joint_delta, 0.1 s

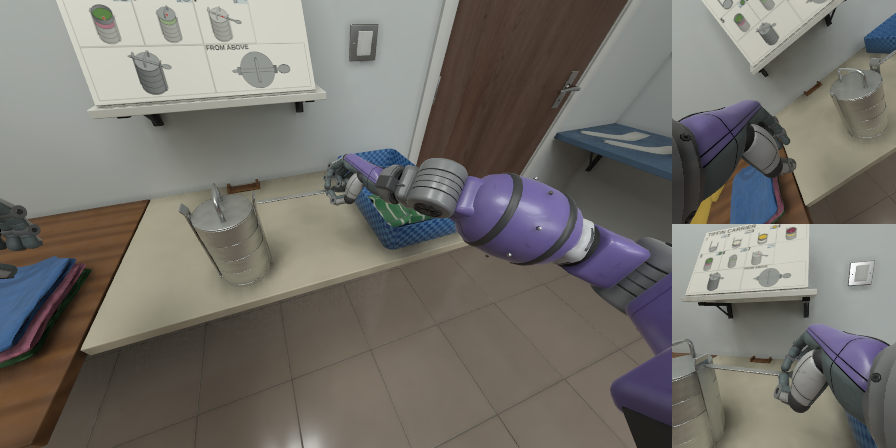R joints 70 61 -41 123 35 -39 78, 570 -137 974, 38 62 -69, 91 -11 40, 0, tips 18 35 106, 19 55 108, 6 44 68, -10 41 60. L joints 77 67 -14 132 67 -93 40, 468 274 1041, 14 -1 -99, -99 9 -14, 24, tips 15 -27 125, 21 -66 125, 4 -66 125, -12 -67 121. Torso joints 354. Base. Head -19 42. Camera 187 -27 1240, 70 -24 -67, -32 -95 0

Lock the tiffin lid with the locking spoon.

R505499493492513511486501t500503499i500496498m500500499r500500500 L500500500500500500500501t500500500i500500500m500500500r500500500
